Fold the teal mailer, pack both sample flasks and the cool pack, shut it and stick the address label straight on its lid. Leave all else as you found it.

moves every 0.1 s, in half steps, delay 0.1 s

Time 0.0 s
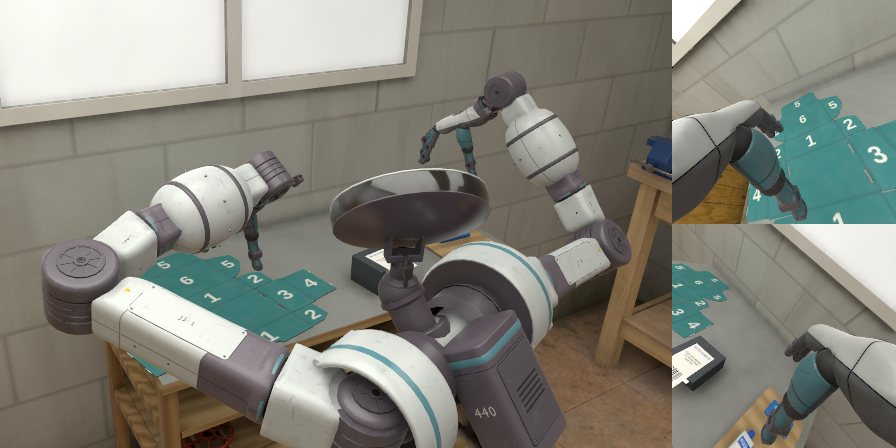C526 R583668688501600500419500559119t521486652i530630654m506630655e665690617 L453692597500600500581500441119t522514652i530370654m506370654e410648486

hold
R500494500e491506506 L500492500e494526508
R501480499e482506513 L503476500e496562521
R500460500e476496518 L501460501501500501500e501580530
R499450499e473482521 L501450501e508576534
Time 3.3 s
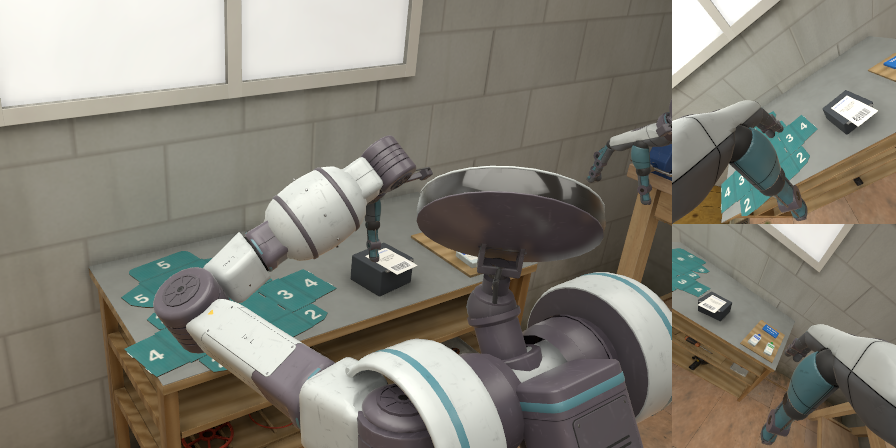C526 R673653629500600500445500584119t521486652i530630654m506630654e718686544 L519677590500600499555500416119t522514652i530370654m506370654e449673511

hold
hold
hold
Lt504498501i500498499
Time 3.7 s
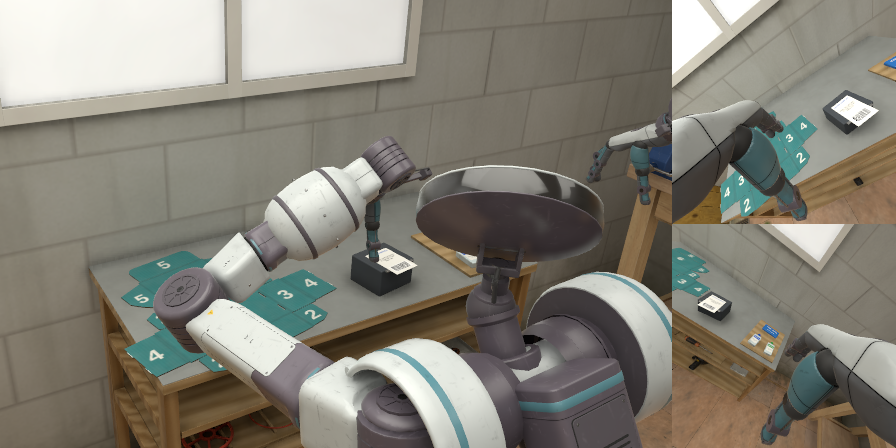C526 R673654629501600500445500584119t521486652i530630654m506630654e718686544 L519678590500600499555499416119t522514652i530370654m506370654e449673510

Lt538475503i501488495m500491499
Lt569438489i504470484m500478495
Lt569404464i506462475m500460487
Lt528391444i506465471m501453476
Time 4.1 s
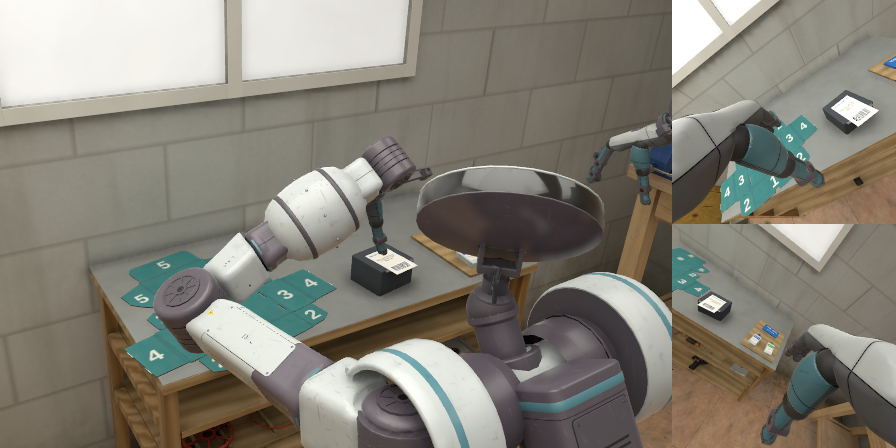C526 R673654629501600500445500584119t521486652i530630654m506630654e718686544 L519678590500600499555499416104t575477650i532350644m506355652e449673510

Lt485413449i504480481m501468481
Lm500485487
Lt485485493i501499498m500495495
Lt496498500i499517511m500507505
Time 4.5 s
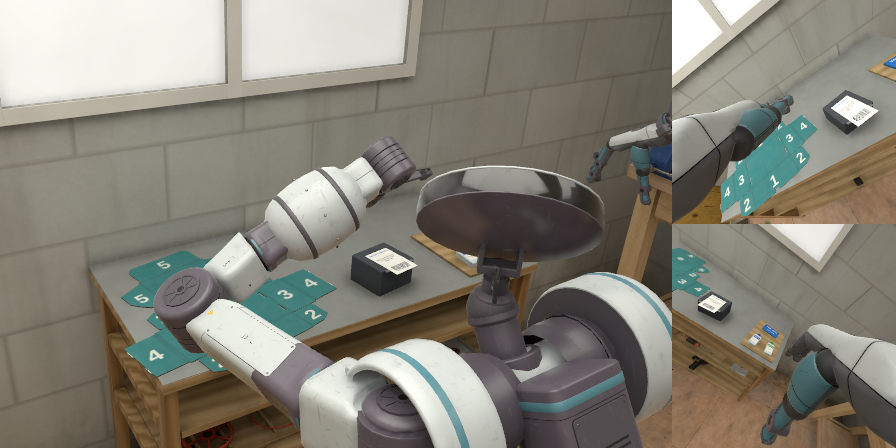C526 R673653629501600500445500584119t521486652i530630654m506630654e718686544 L519678590500600499555499416034t578376594i537327625m506315631e449673510

Lt503503502i497545515m500536517
Lt501503503i497559507m500563514
Lt502503503i498552492m501564500
Lt505505503m501544492
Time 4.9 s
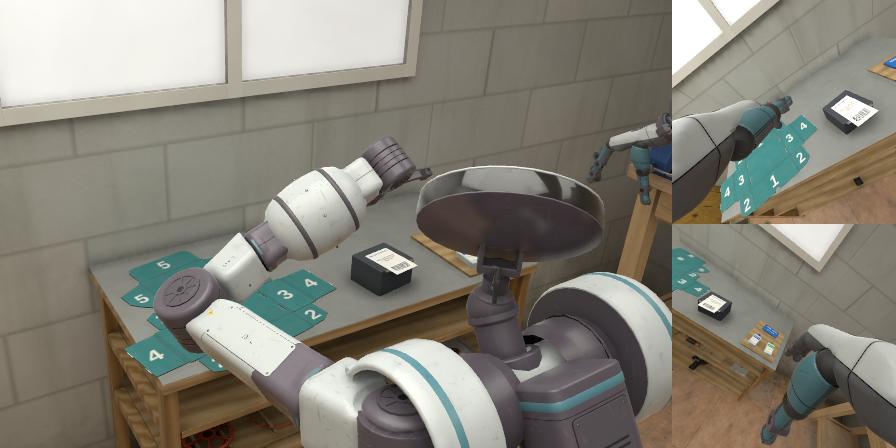C526 R673653629501600500445500584119t521486652i530630654m506630654e718686544 L519678590500600499555499416000t579378597i534380639m506364647e449673510

Lt505504501
Lt503503500i500503498m500508497
Lt501501500
Rt500499500i500502500
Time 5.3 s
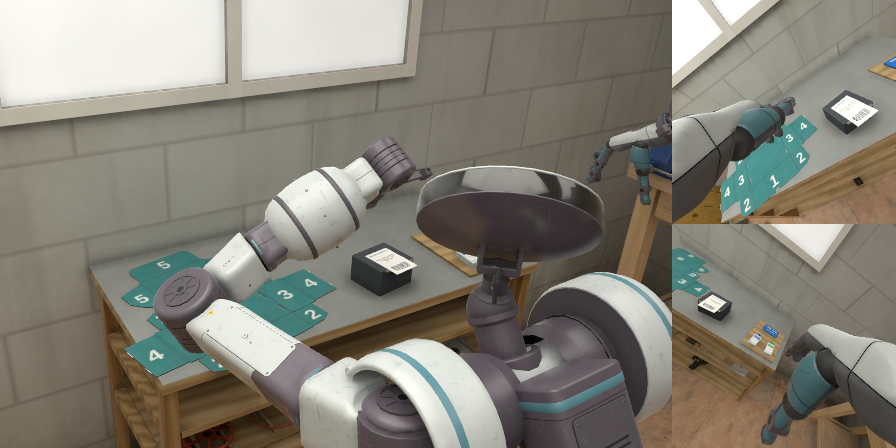C526 R673653629501600500445500584119t521486652i530630654m506630654e718686544 L519678590500600499555499416000t583382598i533399630m507394638e449673510

Rt500492497i500509496m500505498
Rt500482490i500519488m500514491
Rt502474483i500525482m500521485
Rt501477482i500522481m500522483
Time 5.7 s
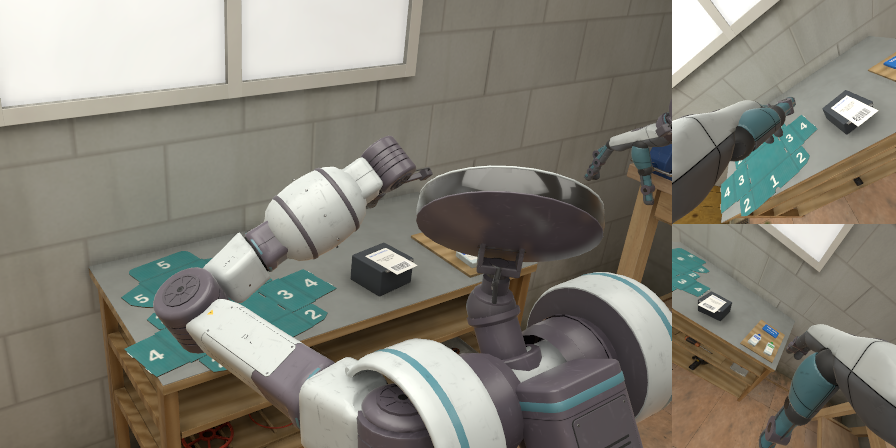C526 R673653629501600500445500584119t522475647i530641648m506639649e718686544 L519678590500600499555499416000t583382598i533399630m507395637e449673510

Rt499486488m500513488
Rt499493493i500507493m500510491
Rt499498497
Rt500499498
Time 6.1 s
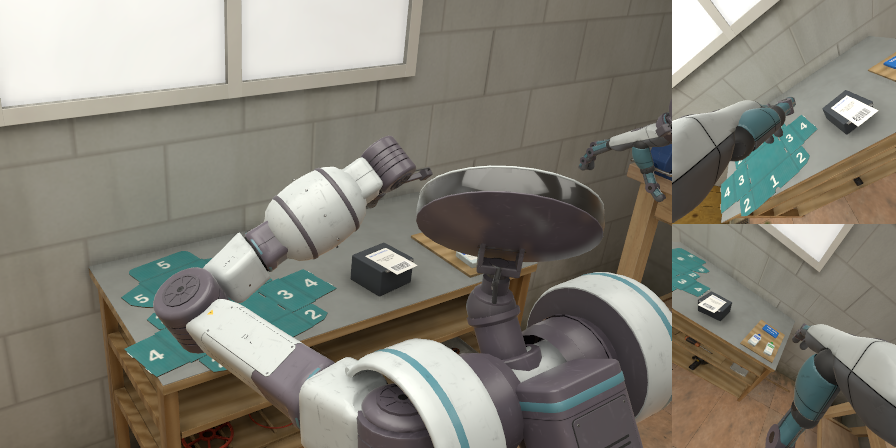C526 R673653629501600500445500584119t521456632i530659631m506658634e718686544 L519678590500600499555499416000t583382598i533399630m507395637e449673510

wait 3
R499502501
R499504504
R497508506499500501500
R497512508
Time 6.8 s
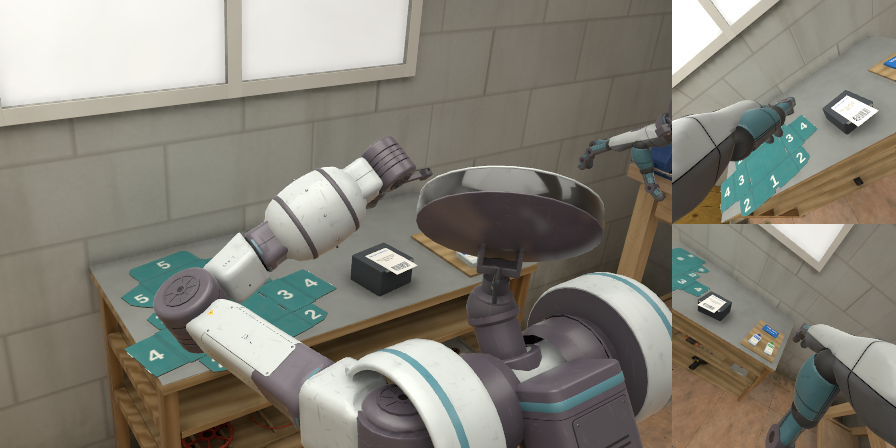C526 R673654630501600500445500584119t521455630i530660631m506660632e718686544 L519678590500600499555499416000t583382598i533399630m507395637e449673510

R496518510497502503500e493510507
R494520511497502503500e491518506
R491524514496502504500e491518506
R490526518496502504500e491516506
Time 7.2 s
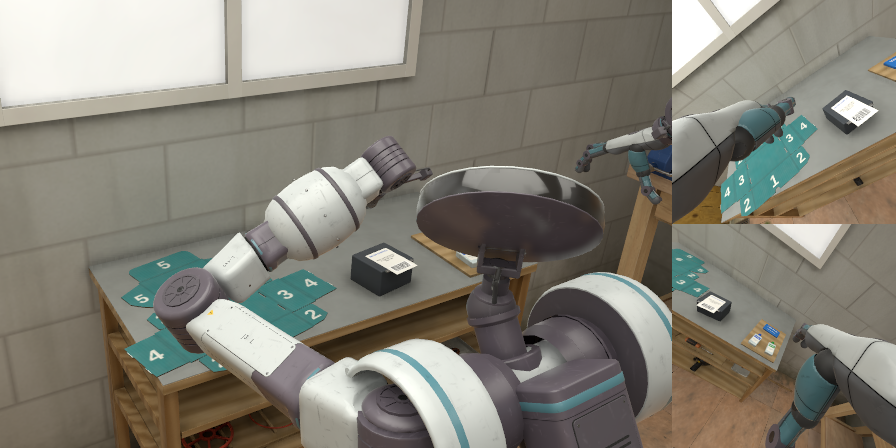C526 R672657631499600499446501584119t521455630i530660631m506660632e717688545 L519678590500600499555499416000t583382598i533399630m507395637e449673510

R487530521496502504500e489520508
R486532523496502504500e487520510
R481538524494500506500e486520511
R477540525494500506500e484522513
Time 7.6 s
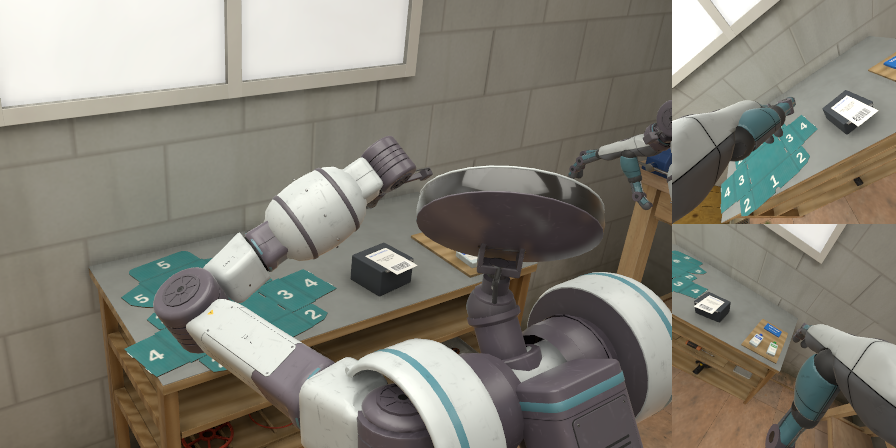C526 R669663635496600495447502585119t521455630i530660631m506660632e715691547 L519678590500600499555499416000t583382598i533399630m507395637e449673510

R473544527494502506500e483522514
R470544530494502506500e480522517
R466546531494500506500e477526517
R460548534494500506500e473528521
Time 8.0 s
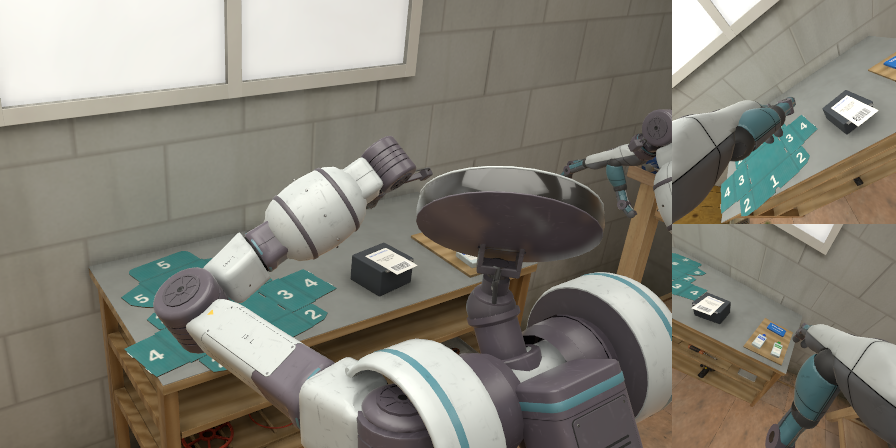C526 R664671640492599491448504585119t521455630i530660631m506660632e711695549 L519678590500600499555499416000t583382598i533399630m507395637e449673510

R455552534494500506500e472528522
R449552534494500506500e470526524
R443552534493500504500e466526525
R436550535493500504500e463524528
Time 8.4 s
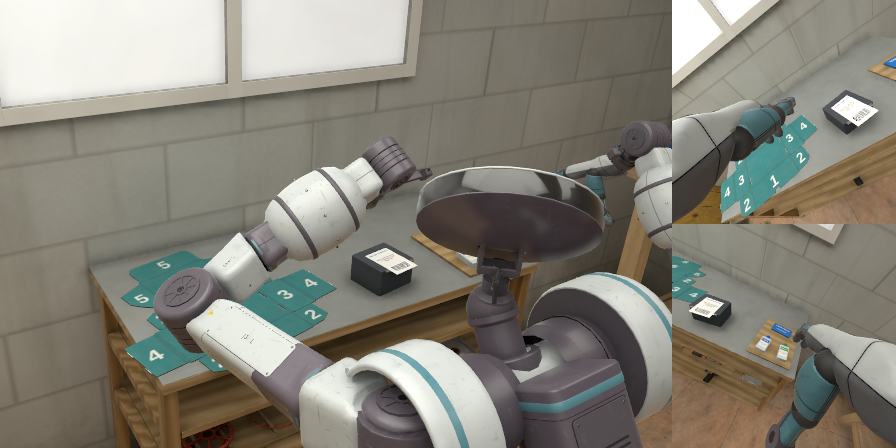C526 R655681647488598486447506585119t521455630i530660631m506660632e706700554 L519678590500600499555499416000t583382598i533399630m507395637e449673511

R430550535493498504500e462522529
R425550535494496506500e460522531
R421546533496496504500e456520532
R414544532494496503500e455516534
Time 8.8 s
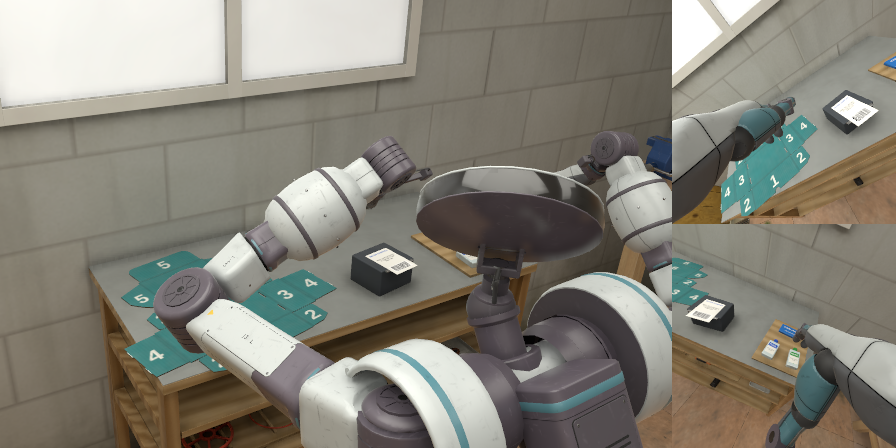C526 R641692654486597480446509583119t521455630i530660631m506660632e698704560 L519678590500600499555499416000t583382598i533399630m507395637e449673510

R409542531496496501500e452514536
R405540529497496500500e450512535
R401538528497496500500e449508536
R398532525499496499500e449504536
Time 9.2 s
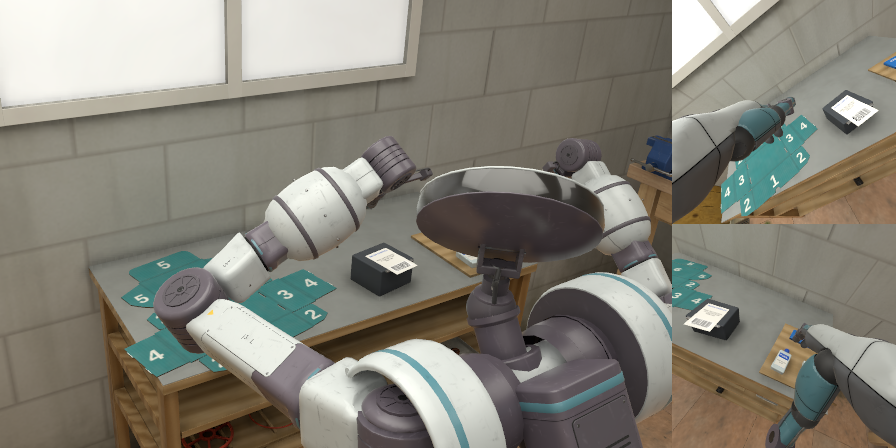C526 R623700660486596476443512581119t521455630i530660631m506660632e688706568 L519678590500600499555499416000t583382598i533399630m507395637e449673510

R395530522499494499500e447500538
R394524521501494499500e446498536
R392520519501494499500e446492536
R392516516501494496500e446486536
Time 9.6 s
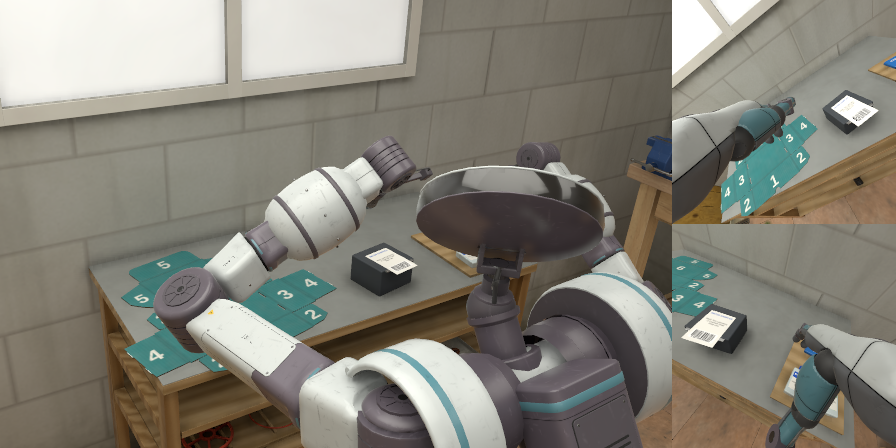C526 R603706665489596474440515579119t521455630i530660631m506660632e677706576 L519678590500600499555499416000t583382598i533399630m507395637e449673510

R395512514503494494500e446482536
R397510512504494493500e447478535
R400506509506494494500e449476534
R400502506506494494500e447472532
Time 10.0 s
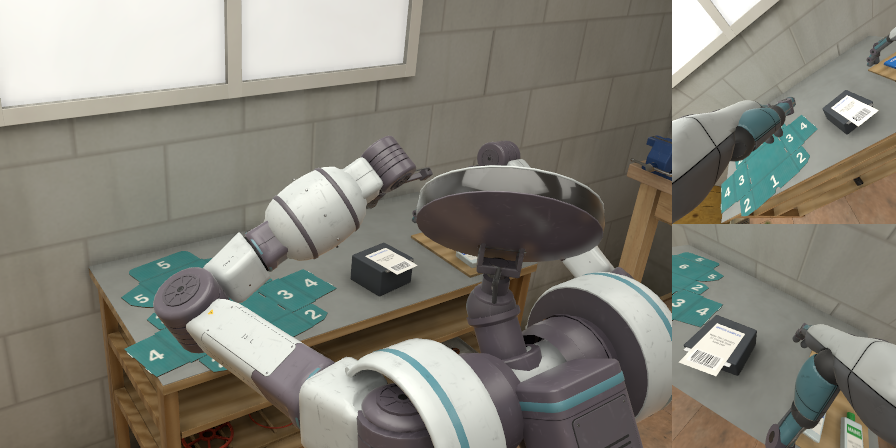C526 R582709668494596474437517576119t521455630i530660631m506660632e665702584 L519678590500600499555499416000t583382598i533399630m507395637e449673510

R388500501506494497500e442474532
R373498491504494499500e435470534
R362496482503494500500e428472532
R362490477501494501500e425470529
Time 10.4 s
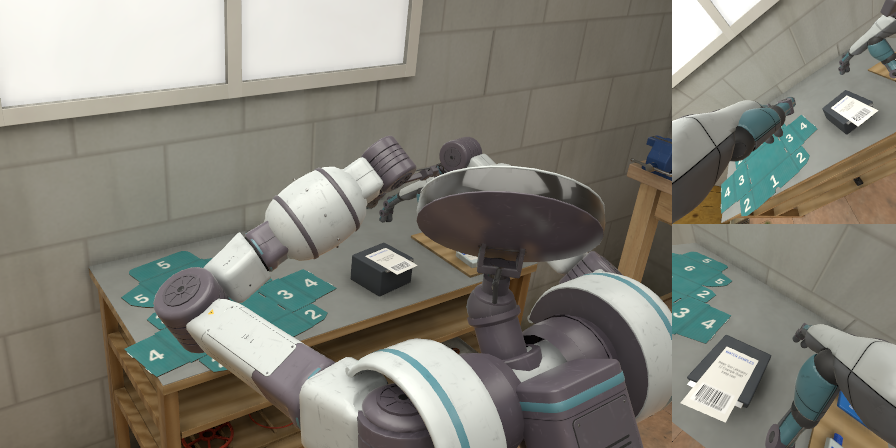C526 R559710668499597476435517574119t521455630i530660631m506660632e653697590 L519678590500600499555499416000t583382598i533399630m507395637e449673510

R367488474503494500500e428466526
R374486472504494501500e431464524
R383484472506496500500e435462519
R391484470506496500500e439460518
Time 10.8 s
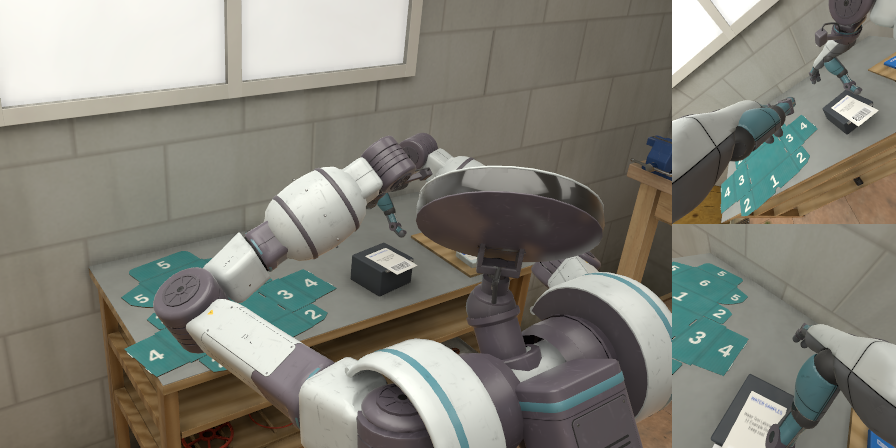C526 R532708663501597478432517571119t521455630i530660631m506660632e638689596 L519678590500600499555499416000t583382598i533399630m507395637e449673510

R401482471507496499500e442458515
R408484473507496499500e446462511
R415482474507498499500e448458510
R424484474507498499500e452460508
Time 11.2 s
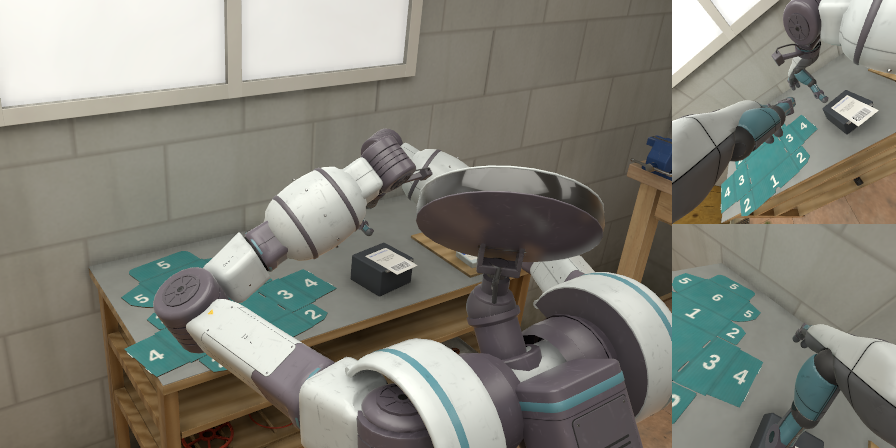C526 R512704658503598482430515570119t521455630i530660631m506660632e625681599 L519678590500600499555499416000t583382598i533399630m507395637e449673510

R432482477507498499500e456458507
R441484480507498499500e460462505
R448486481506498497500e467466501
R453488484506498497500e467466501
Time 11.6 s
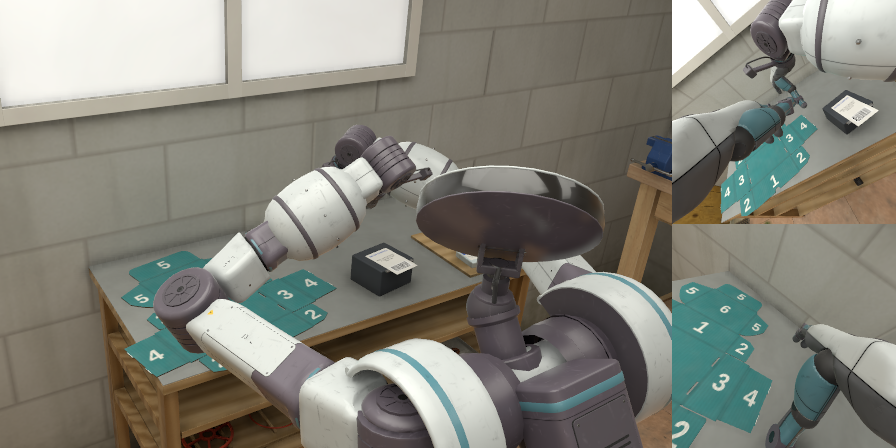C526 R498701653505599486429513570119t521455630i530660631m506660632e616673601 L519678590500600499555499416000t583382598i533399630m507395637e449673510

R459486487507500499500e470468501
R466488488e477474500
R472490489504500499500e482480498
R479492493504500499500e483480500
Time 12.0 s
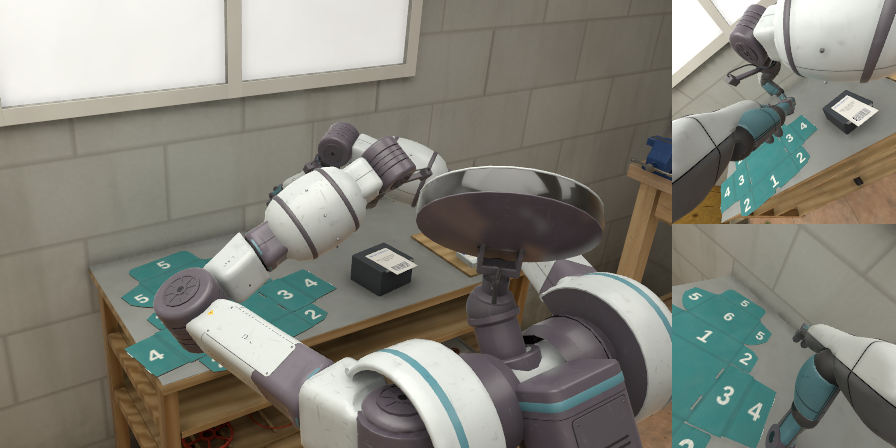C526 R489699650507599490429512570119t521455630i530660631m506660632e610666601 L519678590500600499555499416000t583382598i533399630m507395637e449673510

R482494493e486484500
R487494496503500500500e492488500
R492498497e492494500
hold
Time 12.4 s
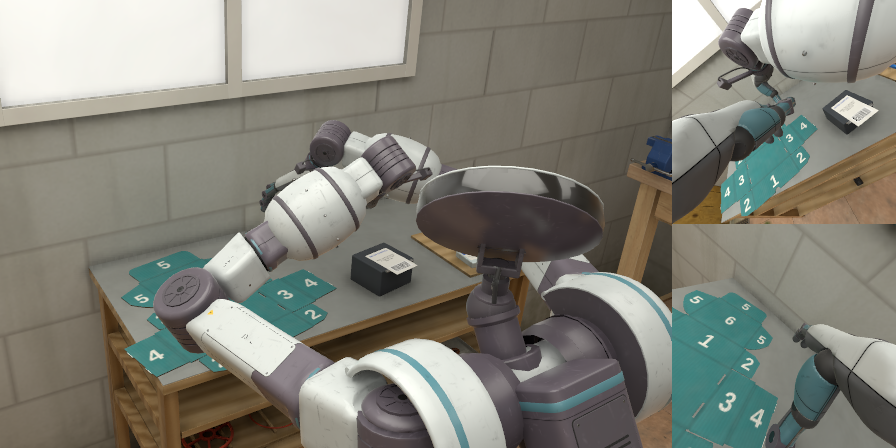C526 R485697649507599492429511570119t521455630i530660631m506660632e607663600 L519678590500600499555499416000t583382598i533399630m507395637e449673510

hold
hold
R500536500t500503502i500496503m500497502 L458514494500498500500e456472462
R501570499t500507505i500493507m500494506 L417526487499496499500e421446423
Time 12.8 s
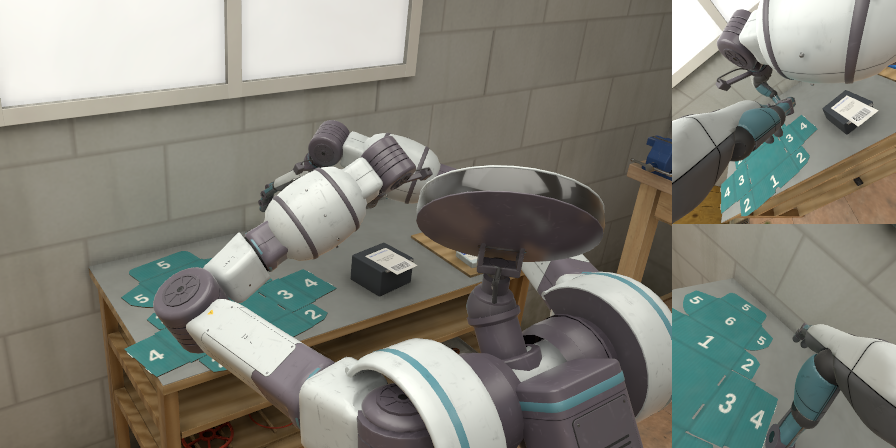C526 R485697649507599493429511570119t521455630i530660631m506660632e606663600 L519678590500600499555499416000t583382598i533399630m507395637e449673510

R501596499t500509509i500490509m500491509 L387532482499494499500e404430398
R497590500t500511510i500489510m500489510 L388532481499494496500e419432398
R500596500t500511509i500488509m500489509 L391532481499494496500e433468406
R501586501t500510507i500488509m500488509 L393530482500494497500e445500413
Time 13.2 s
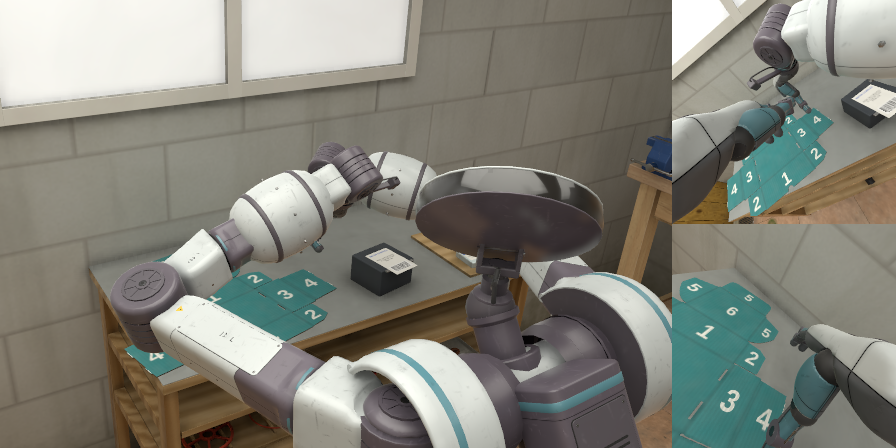C526 R485713649508599493429511570119t521464638i530650640m506651640e608671600 L500684587500600498558498418000t583382598i533399630m507395637e433661493

R501558499t500507504i500488508m500489508 L394534484499494499500e454520422
Rt500504502i500489507m500489507 L391532484499494499500
Rt500503501i500489506m500489506 L393534482499494499500
R500498500t500503502i500489505m500488504 L393530482499494499500
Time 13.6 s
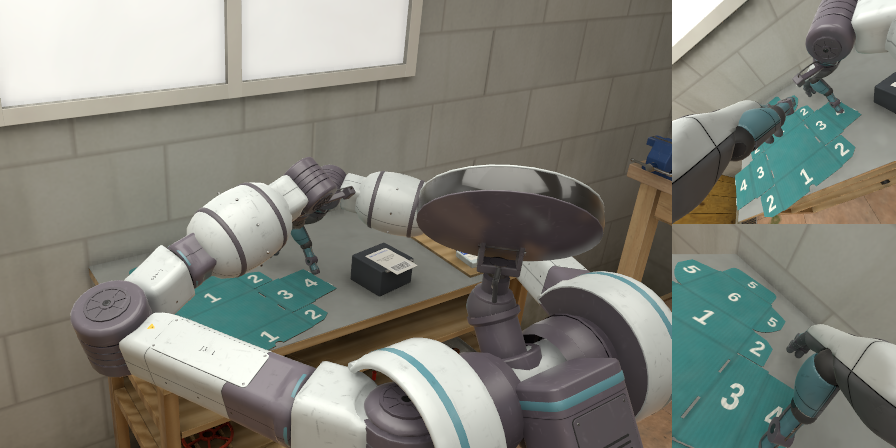C526 R485725649507599492429511570119t521475645i530636650m506637651e609676600 L479691584502600497561496421000t583382598i533399630m507395637e423663477

Rt500506504i500488503m500488502 L394532484499494499500e472516432
Rt500508505i500489501m500489500 L393532485499494499500e474512431
Rt500510505i500490500m500489500 L394534484499494499500e481526440
Rt500511504i500491499m500489500 L393532482
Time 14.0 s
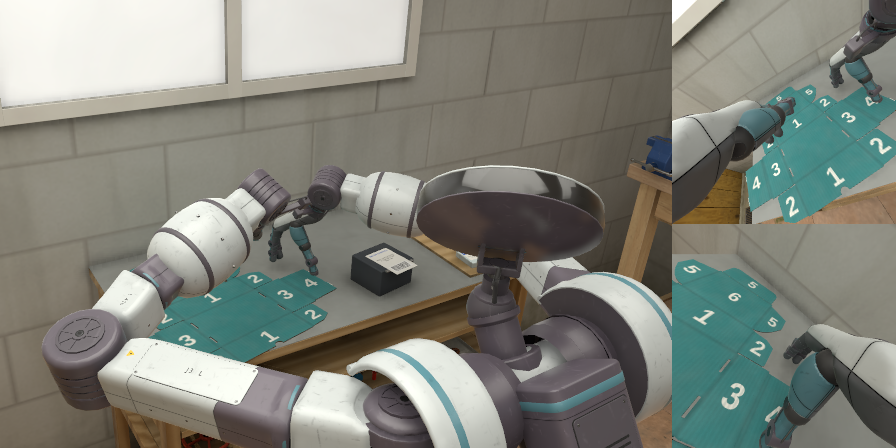C526 R485725649507599493429510570119t521480649i530621655m506623655e609676600 L457697580504600496564495423000t583382598i533399630m507395637e417666463

Rt500511503i500491500m500489500 L393532482500494500500
Rt500511501i500490500m500489500 L394532484500494500500
Rt500510500i500490500m500489500 L397536484499494499500
Rt500509500i500489500m500489500 L398542485499494499500e490510453
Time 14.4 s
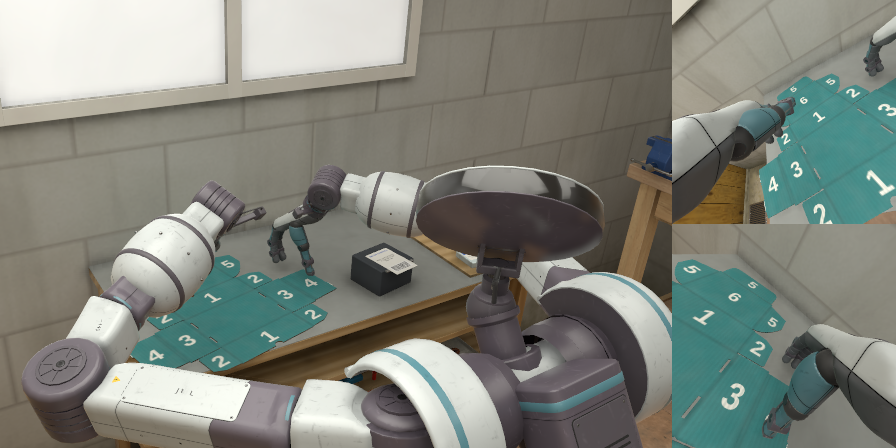C526 R485725649507599493429510570095t521494654i530610655m506609655e609676600 L436704576505600495566493426000t583382598i533399630m507395637e414672452

R500500500t500509500i500496500m500495500 L408556487499494499500
Rt500510500i500495500m500496500 L421574488500494500500
Rt500511500 L446594491500494500500
Rt500511500 L467596496500494500500e502532484
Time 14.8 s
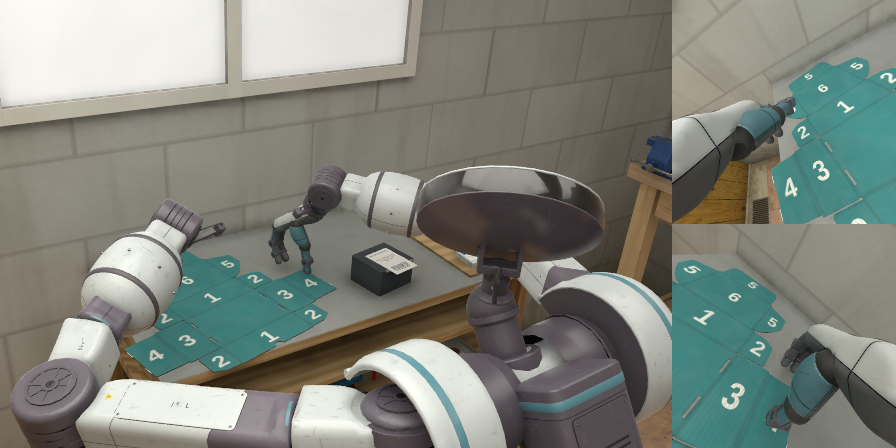C526 R485725649507599493429510570074t521505653i530601655m506600655e609676600 L417715573506600494569491428000t583382598i533399630m507395637e413675445

Rt500502500i500498500m500498500 L489566500e501518493
Rt501513499i500490499m500495499 L499526501e501508499
Rt500501500i501500500m499500500
Ri500501500m500501500
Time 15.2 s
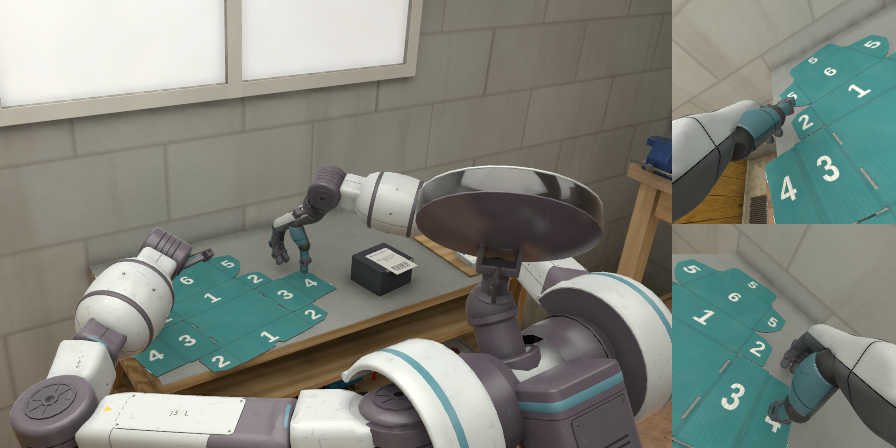C526 R485725649507599493429510570061t521515653i530596655m506597654e609676600 L413728573507600494571491430000t583382598i533399630m507395637e413680443

Rt499499500i500506500
R500516503t500501500 L500518500
R503546506 L500548500
R506562506 L500566500
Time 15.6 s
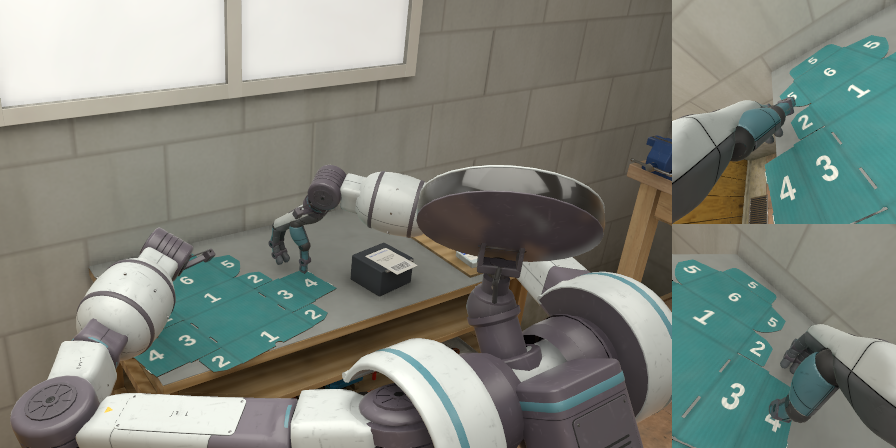C526 R485726649507599493429510570060t521517653i530598654m506598654e609676600 L413729573506600494571491430000t583382598i533399630m507395637e413680443

R504556504 L499556501
R501530501 L500534500
R503524500i500502501
Rm500502501
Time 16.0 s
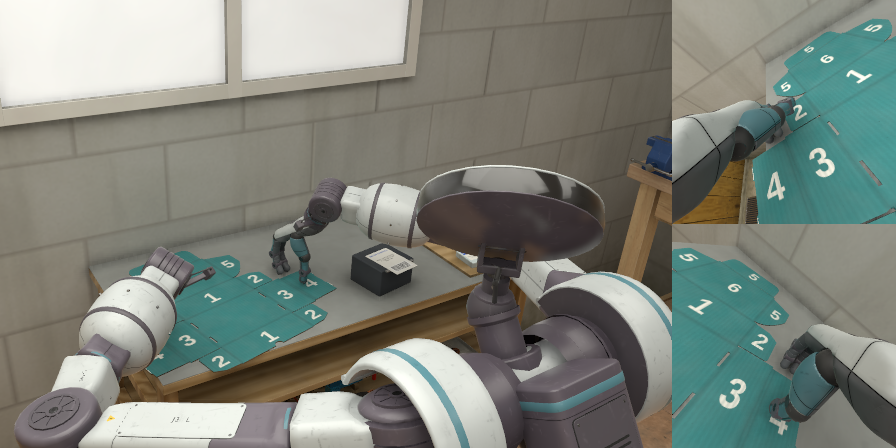C526 R485733650506600493429509570058t521518653i530596654m506596654e610681599 L413739573506600494571492430000t583382598i533399630m507395637e414685442

Rm500502501 Lm500500501
Ri500502501
R504522496i500503501 L500508500
R520522477497504494500m500503501e521498502 L507506490499504499500
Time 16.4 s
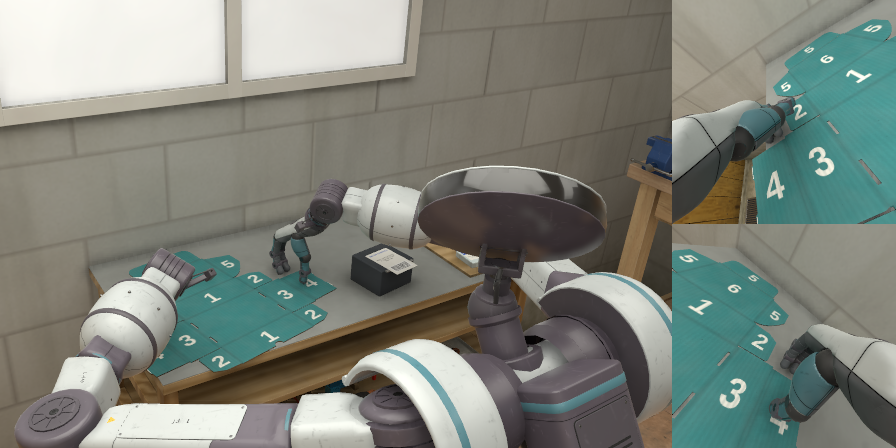C526 R486733650505600494429508570058t521518653i530596654m506597654e610681599 L413739572506600495571492430000t583382598i533399630m507395637e414685442

R537520458497508494500i500503501m500503501e542498503 L516506482499508499500m499500502
R550518445497510494500e555500502 L521506473499510499500e495492472
R553516439494510494500i500493500e555506499 L524506470497510497500
R553516442493510493500i500492500m500498500e547502499 L524506470497512497500
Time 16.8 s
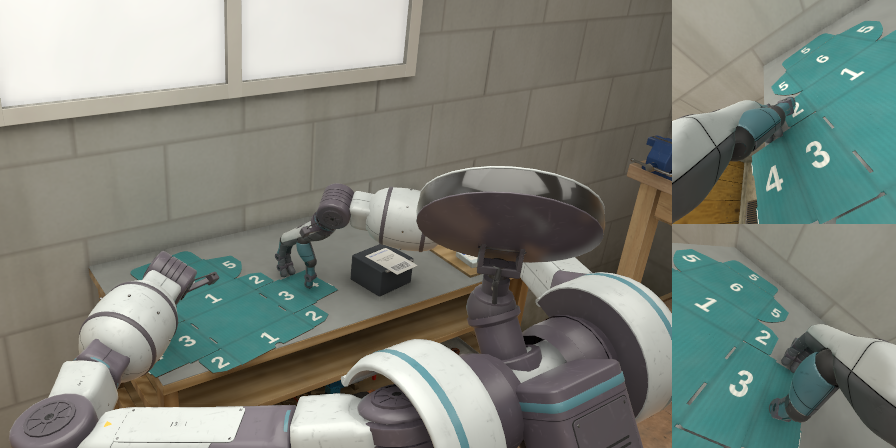C526 R491733644504600495432506573065t521518653i530605655m506601655e618681600 L416739570505600495568493427000t583382598i533399630m506394637e413685438

R550514442493510493500i500492500e548500497 L523506472497512497500
R550512442494510494500i500493500m500496500 L520506472497510497500
R551510441494510494500 L523506472497510497500m501501501
R553508442494510494500i500493499m500497500 L524504470499510499500
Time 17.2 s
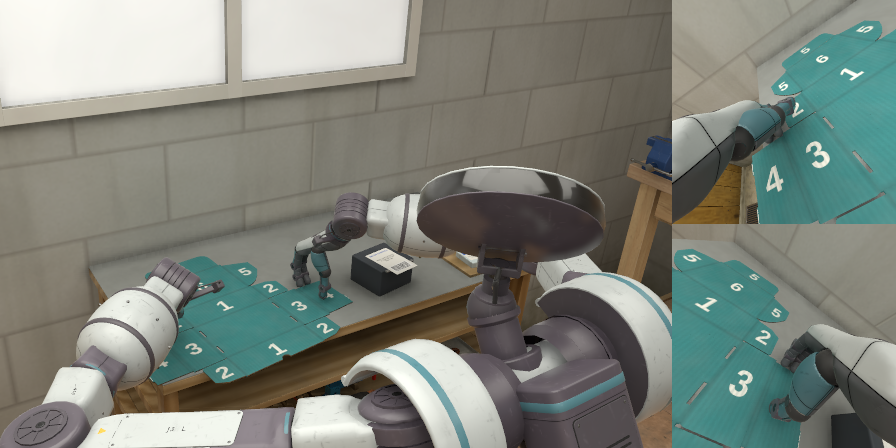C526 R500733632504600494437507578062t521518653i530600655m506600655e629681599 L420739564505600494562492422000t583382598i533399630m506394638e413684433

R550506442494510494500 L524504470499510499500
R550504442496510496500e540494495 L523504472499510499500
R546502447497510497500e537492495 L520504472497510497500m500501500
R533502465i501500500 L514504480
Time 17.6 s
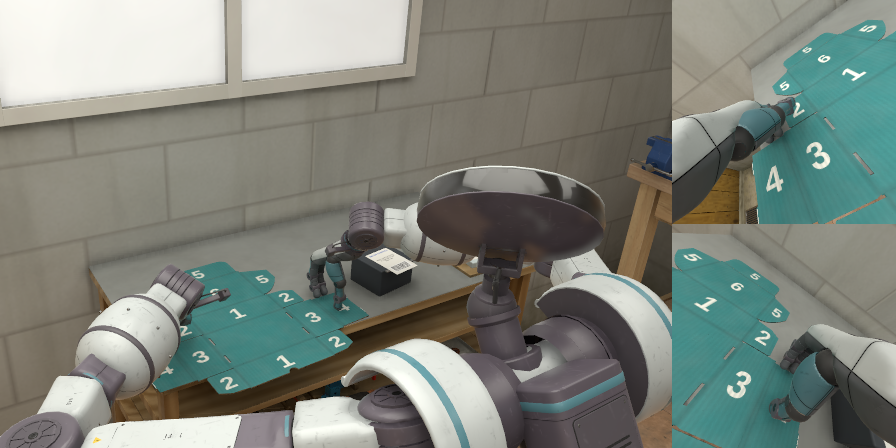C526 R510733620504600493443509582058t521518653i530595654m506598655e638681598 L425739558504600494557493418000t583382598i533399630m507394638e412683427

hold
R501502499497502497500i500502500m500501500 Lm500501500
hold
Ri500503500m500501499 Lm500501500
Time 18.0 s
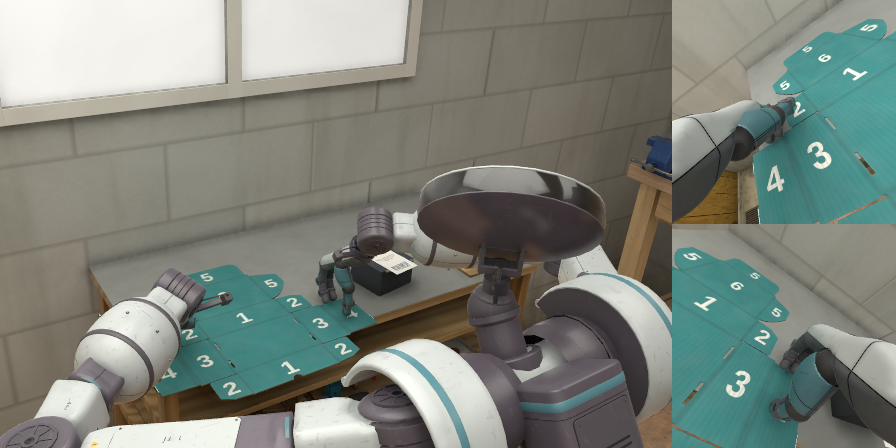C526 R514733616505600492446509583057t521518653i530594654m506597655e642681597 L426739556504600493554492416000t583382598i533399630m507395638e412683425

R496484490504494504500i500503501 L500480506
R489450472513484513500i500503501 L501442516
R481436443518478518500 L504422544m500499500e497474545
R471454416521476521500m500500501 L507438575e502482579
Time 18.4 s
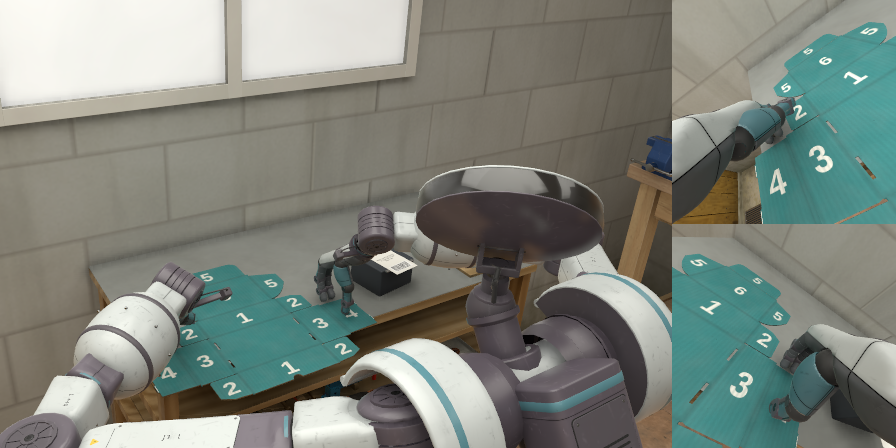C526 R513729614502600495442505581059t521518653i530598655m506598654e643680597 L426735557505600493554491416000t583382598i533399630m507396637e412682426

R462482399521476521500 L509472600e509496603
R457494397521476521500e494522497 L508492613e516504610
R455494395520476523500e489526497 L506498615e522504610
R457492394521474524500e483530497 L508496613e528502608
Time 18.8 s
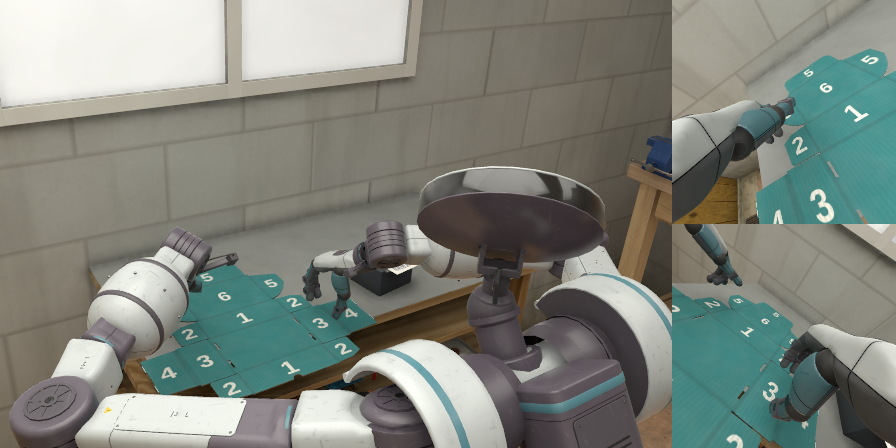C526 R505723596487599510430484570060t521518653i530598655m506598655e644682596 L428726575506600492554490417000t583382598i533399630m507395637e414680445

R462506399522474523500e484544493 L509496612e532500606
R468530414522474523500e492556489 L509496612e538498603
R476540439515480518500 L508496613503500503500e542496602
R487526470 L508500613e547496605
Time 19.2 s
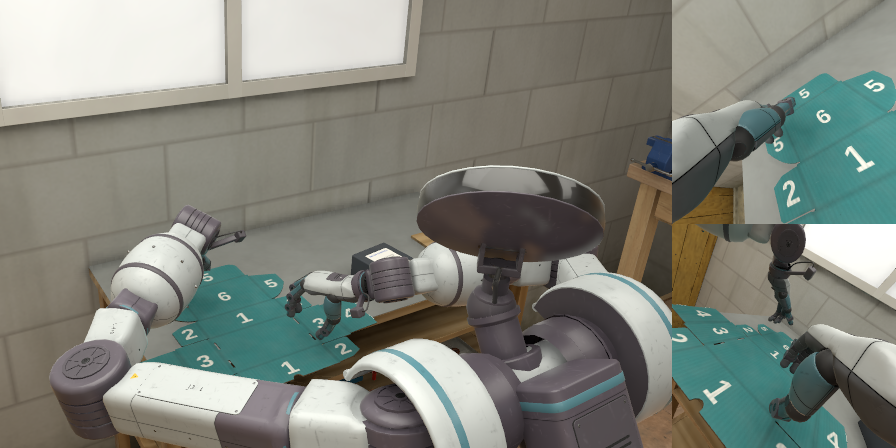C526 R497723576469593521423462552060t521518653i530598655m506598655e641690595 L429725598506599492554490417000t583382598i533399630m507395637e420679467

L508498613e553492602
R501502501 L506498612e560490604
L506496615e569486604
L508496613e576484602
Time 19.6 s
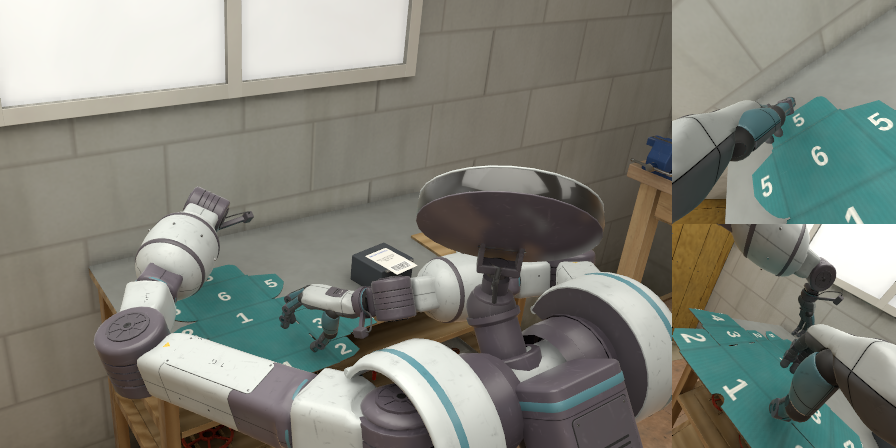C526 R495726573464591522423458548060t521518653i530598655m506598655e641694594 L431725621506599491554490417000t583382598i533399630m507395637e431678489

R500508500 L508500613e587482605
R500516500 L508506613e603480607
R500524500 L507532595
R501526501 L507566564
